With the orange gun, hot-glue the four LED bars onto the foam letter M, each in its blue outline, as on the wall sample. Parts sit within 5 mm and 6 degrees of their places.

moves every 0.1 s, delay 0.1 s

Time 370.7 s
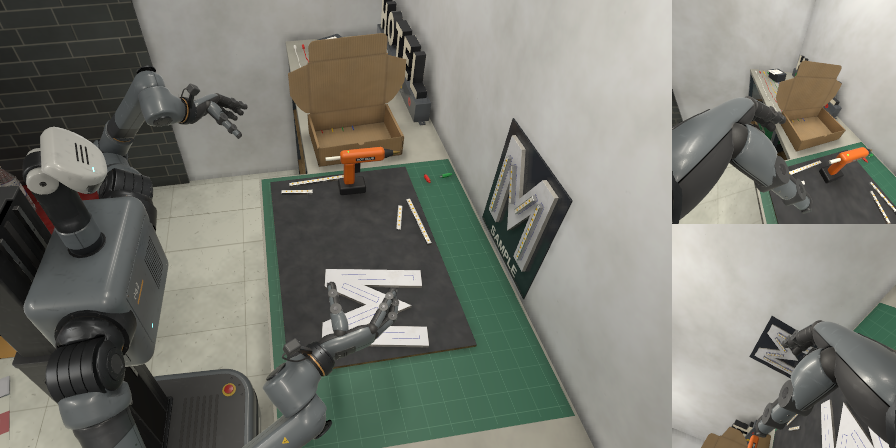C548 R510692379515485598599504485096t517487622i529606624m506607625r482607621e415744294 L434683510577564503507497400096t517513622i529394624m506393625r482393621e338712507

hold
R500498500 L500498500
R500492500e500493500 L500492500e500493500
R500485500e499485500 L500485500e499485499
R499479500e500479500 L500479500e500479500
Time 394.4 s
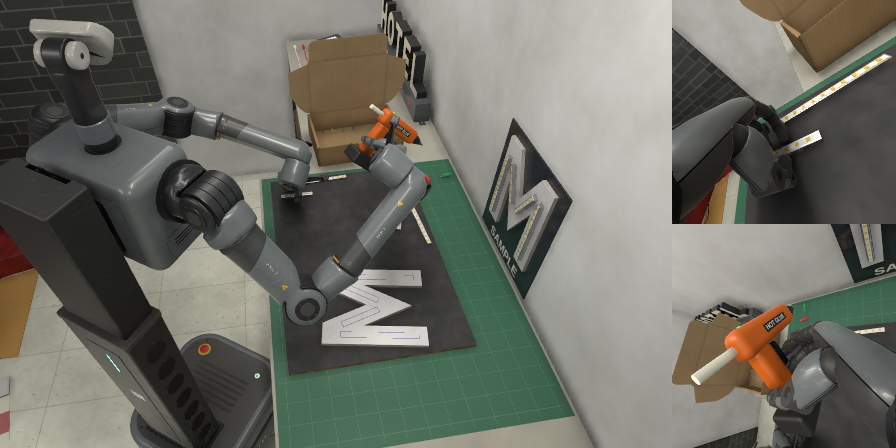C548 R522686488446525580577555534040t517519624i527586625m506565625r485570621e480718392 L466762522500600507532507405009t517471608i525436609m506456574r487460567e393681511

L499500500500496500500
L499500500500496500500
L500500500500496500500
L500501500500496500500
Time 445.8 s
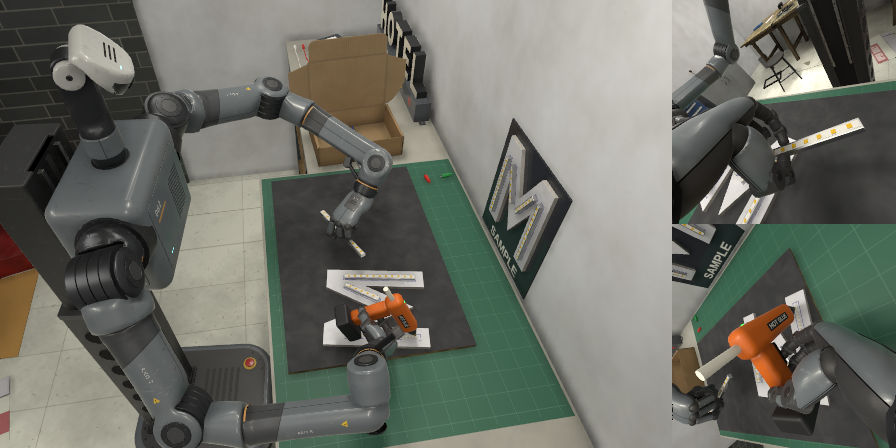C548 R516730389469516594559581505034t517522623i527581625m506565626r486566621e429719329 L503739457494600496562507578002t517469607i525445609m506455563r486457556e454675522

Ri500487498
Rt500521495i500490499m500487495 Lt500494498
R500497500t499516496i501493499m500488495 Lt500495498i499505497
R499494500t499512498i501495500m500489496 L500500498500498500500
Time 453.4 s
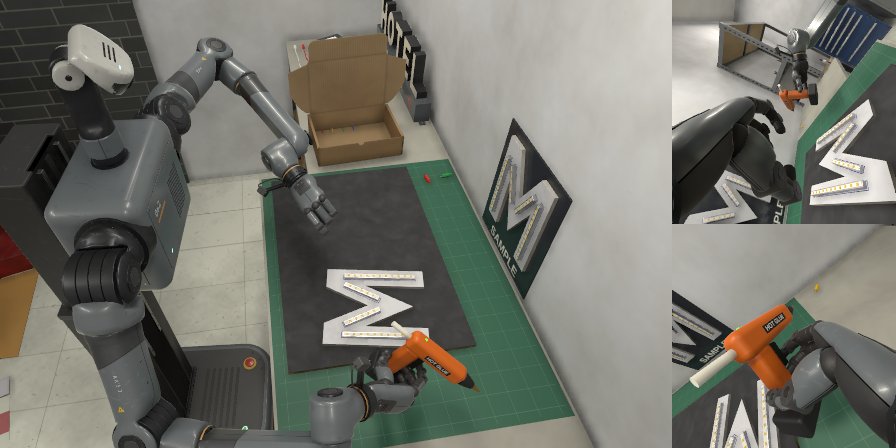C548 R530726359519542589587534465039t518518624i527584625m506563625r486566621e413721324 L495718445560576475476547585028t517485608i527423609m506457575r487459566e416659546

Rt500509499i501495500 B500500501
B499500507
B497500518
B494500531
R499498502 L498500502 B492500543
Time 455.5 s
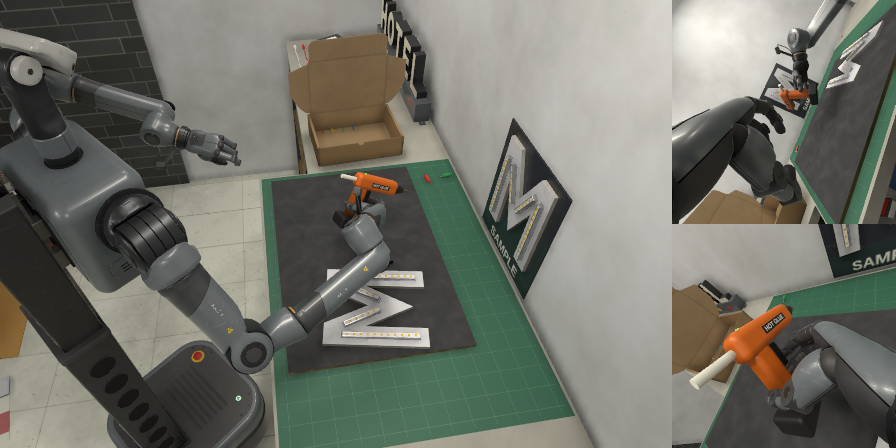C548 R511726474451542576586534537039t517518624i527584625m506563625r486566621e453721365 L425718510561575526423547543028t517485608i527423609m506457575r487459566e298661526

R501499497 L502500499
hold
hold
hold
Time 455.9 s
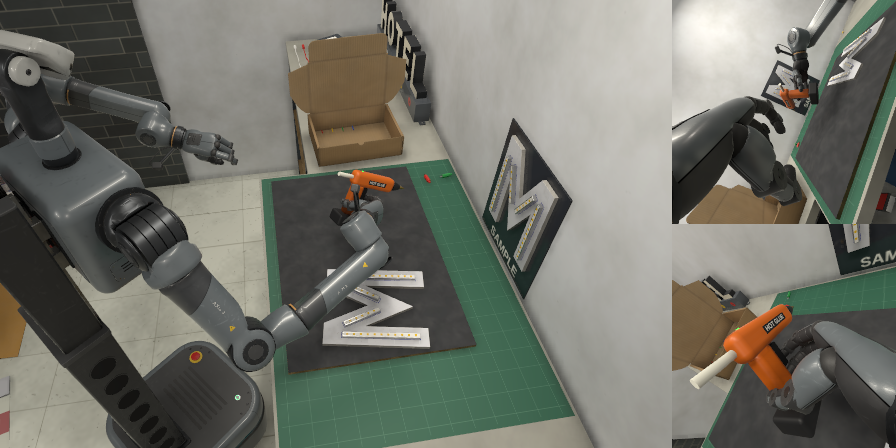C548 R510726476450542576586534539039t517518624i527584625m506563626r486566621e453721367 L423718510560575527422547542028t517485608i527423609m506457575r487459566e295662523

hold
R502491509503502496500
R505484521506504493500t501510498i501494500
R505483534509506490500t501511498i501494500
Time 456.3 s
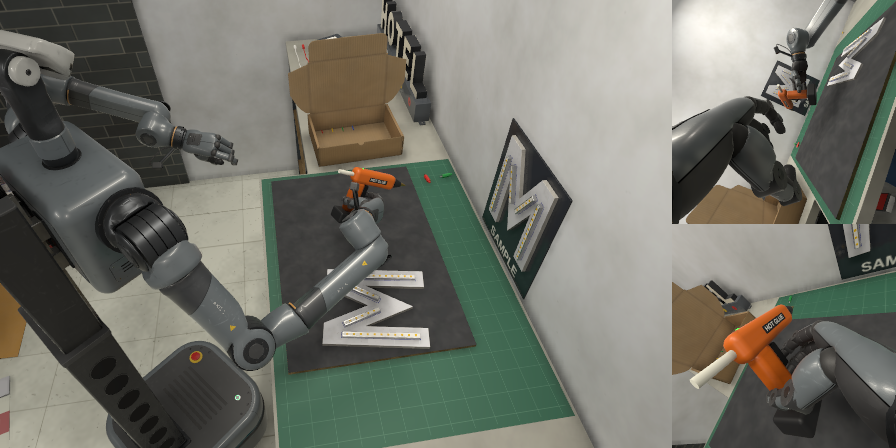C548 R511723478453541578588529538039t517518624i527584625m506563625r486566621e453721368 L423718510560575527422547542028t517485608i527423609m506457575r487459566e295662523

R503485543510508488500i501494500
R500488547511508487500i501494500e493511531
R498491548511508486500e489511534
R496497549511509486500e487510535
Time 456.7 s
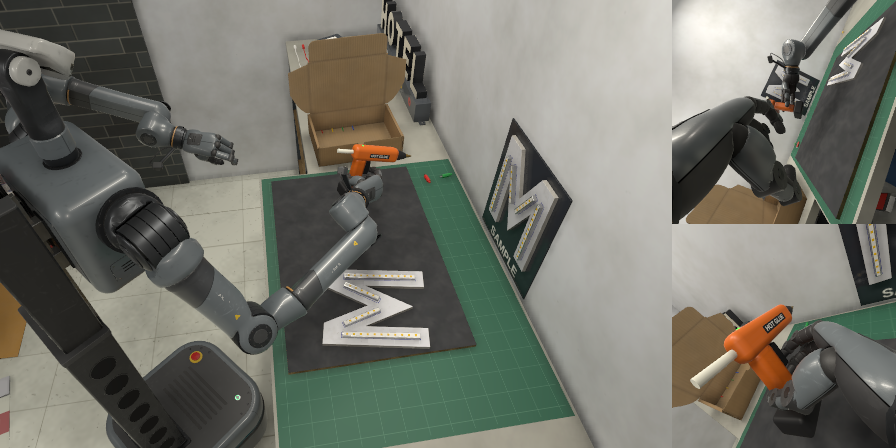C548 R513718497468536588595509531039t517518624i527584625m506563626r486566621e453724378 L423718511560575527422547542028t517485608i527423609m506457575r487459566e295662523

R494502549512509486500e487507534
R492514547511508487500e493503529
R490524544510507489500e513492518
R490535533506505493500i501495500e531482507
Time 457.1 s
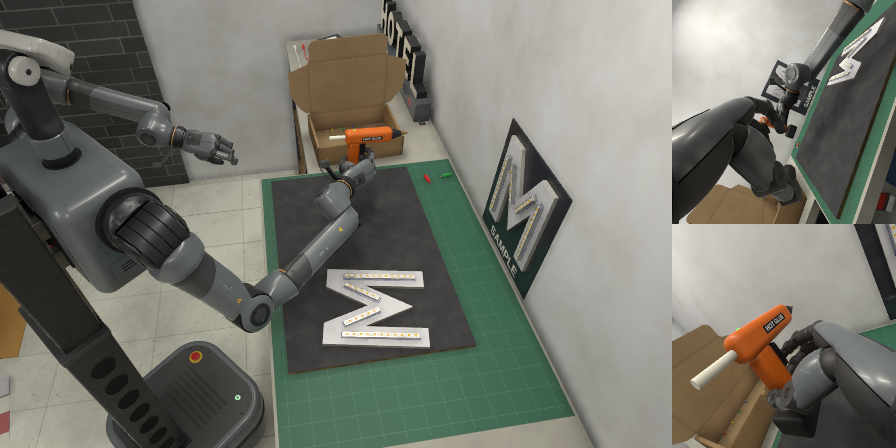C548 R511721519485526595597486519039t517518624i527584625m506563625r486566621e449726392 L423718511560575527422547541028t517485608i527423609m506457575r487459566e295662523

R493543520503503496500e533479506
R498542508501502498500e524483506
R499530502
R499516500
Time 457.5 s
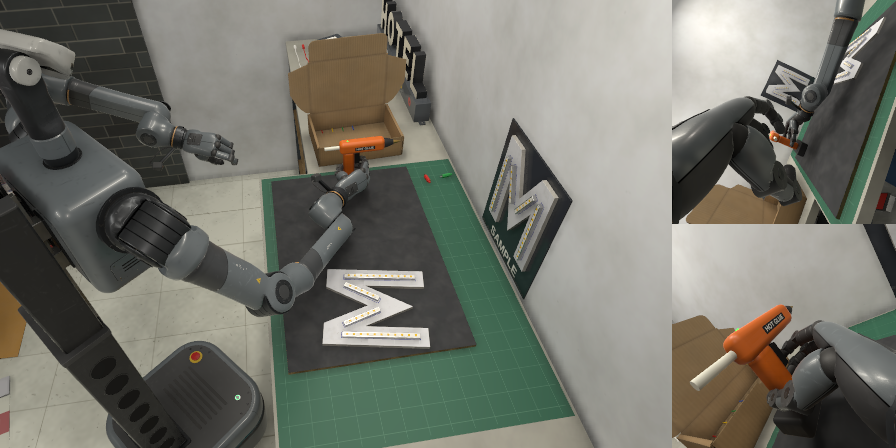C548 R509738527490522597597480515039t517518624i527584625m506563625r486566621e461719396 L423718511560575527422547541028t517485608i527423609m506457575r487459566e295662523

hold
hold
hold
R499502500499501500500
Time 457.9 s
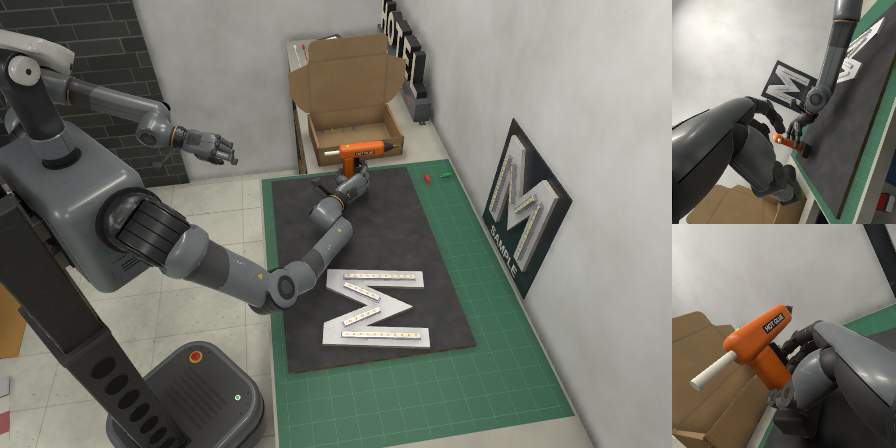C548 R509741527490522597597480515039t517518624i527584625m506563625r486566621e463717397 L423718511560575527422547542028t517485608i527423609m506457575r487459566e295662523

R499506500
R499508500499501500500
R500507500
R500507500
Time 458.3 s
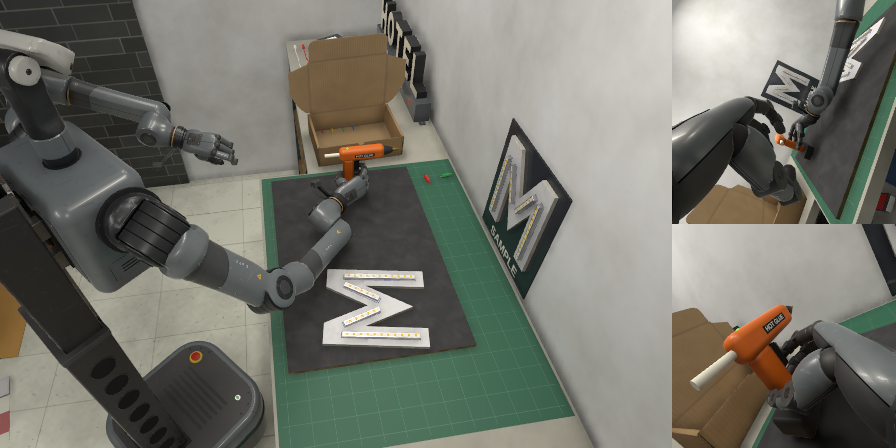C548 R508744527491523597597481514039t517518624i527584625m506563625r486566621e461718397 L423718511560575527422547542028t517485608i527423609m506457575r487459566e295662523

R500506499
R500503499
hold
hold
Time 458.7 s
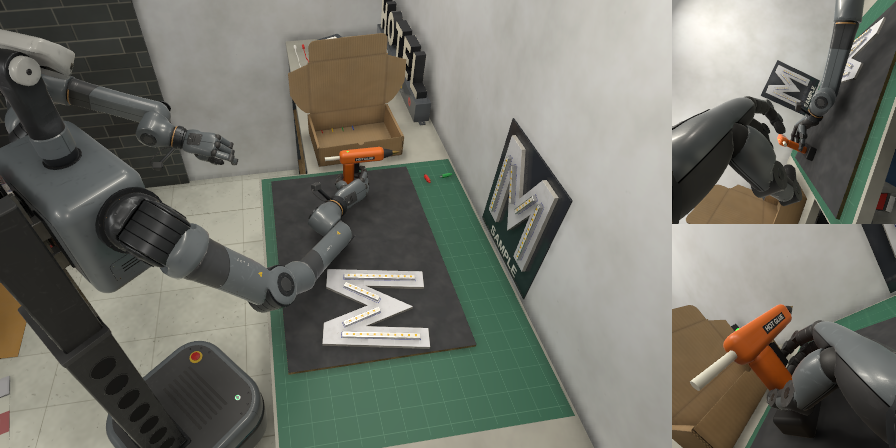C548 R509746527491523597597481514039t517518624i527584625m506563625r486566621e462718398 L423718511560575527422547542028t517485608i527423609m506457575r487459566e295662523

hold
Rt501506500i500497500m500497499
Rt500501500i500499500m500499500
Rt500499500i500501500m500501500r500501500
R499500500t500499500i500502500m500502500r500502500
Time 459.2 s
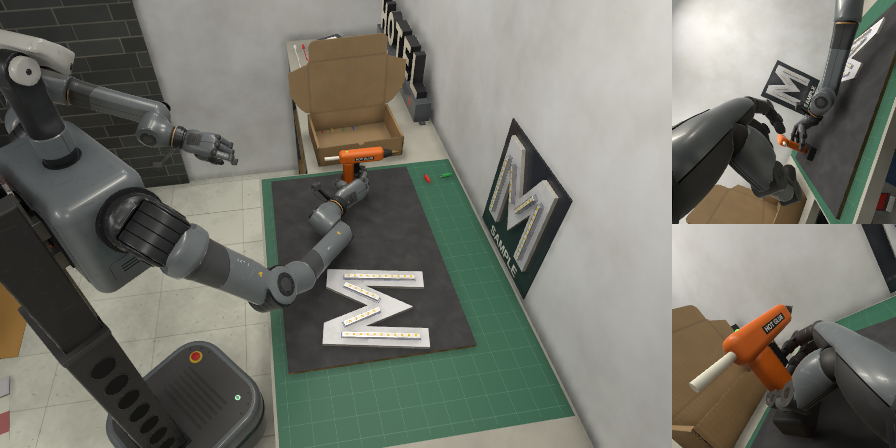C548 R509746527491523597597481514041t516516624i527585625m506563626r486566621e462718398 L423718511560575527422547542028t517485608i527423609m506457575r487459566e295662523

Rt500499500i500502500m500503500r500503500
Rt500498500i500503500m500504500r500504500
Rt500493499i501508500m500512499r499510500
Rt501489499i501512500m500526498r498518500
Rt501486500i501515499m500533497r498517501
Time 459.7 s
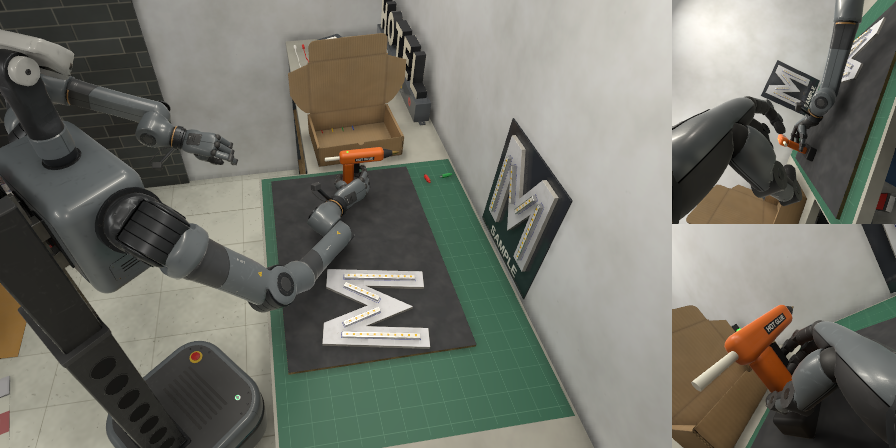C548 R509746527491523597597481514050t516513624i527590625m506568625r485572621e462718399 L423718510560575527422547542028t517485608i527423609m506457575r487459566e295662523

Rt500489500m500525498r499515500
Rt500494500i500504499m500508500r499510499
Ri500499501m500498502
R501500494i500497501m500495501
